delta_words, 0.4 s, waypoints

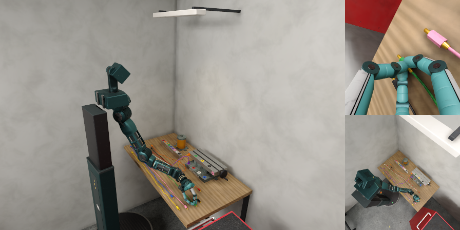R 165 1072 1117, 42 64 -64, -36 77 53, 0, tips 0 1 144, 9 5 150, -9 5 150. Base. Camera 1940, 1 37 93, 100 -2 0

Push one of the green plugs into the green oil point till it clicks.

R right 4 up 38 away 8 tipaway 2 cw 1 open 43t500521483i461477457m538478458
